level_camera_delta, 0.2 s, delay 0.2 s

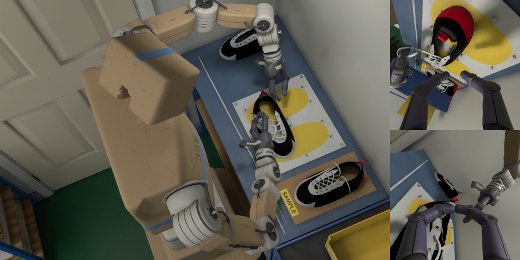R 34 1532 749, -9 6 99, 45 -89 9, 0, tips 0 -8 131, 0 5 132. L 122 1533 822, 18 82 -54, 58 35 73, 21, tips 0 19 146, 0 -18 146. Base. Camera 1660, -11 90 41, 99 12 0

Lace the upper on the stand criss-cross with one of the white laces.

R501501485504493478500t500506496i500489493 L500500500500500500499t500500500i500500500 B500500500
